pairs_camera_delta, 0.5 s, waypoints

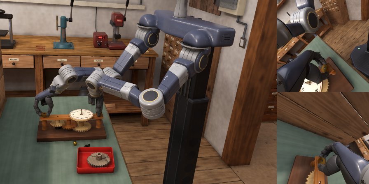R -444 101 1396, -9 92 38, -98 -15 13, 20, tips 14 29 124, 23 63 125, 7 65 125, -10 43 56, -22 42 51. L -196 98 1462, -9 92 38, 7 38 -92, 24, tips 17 -26 125, 24 -67 126, 6 -64 125, -10 -43 56, -22 -42 51. Base. Camera 777, 9 -92 -38

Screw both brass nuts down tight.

R: position x=+0 y=+0 z=-1 rotation rx=+0.0 ry=+0.1 rz=+0.0 grip=-15 thumb thumb_x=+3 thumb_y=+11 thumb_z=-3 index index_x=+0 index_y=-6 index_z=-1 middle middle_x=-1 middle_y=-8 middle_z=-3 ring ring_x=+0 ring_y=+0 ring_z=+0 little little_x=+0 little_y=+0 little_z=+0 | L: position x=+1 y=+0 z=+0 rotation rx=+3.5 ry=-37.7 rz=-15.5 grip=-16 thumb thumb_x=-2 thumb_y=-4 thumb_z=+0 index index_x=-1 index_y=+7 index_z=-1 middle middle_x=+0 middle_y=+2 middle_z=+0 ring ring_x=+0 ring_y=+2 ring_z=+10 little little_x=+1 little_y=+3 little_z=+9 | base forward=+0 left=+0 turn_left=+0.0
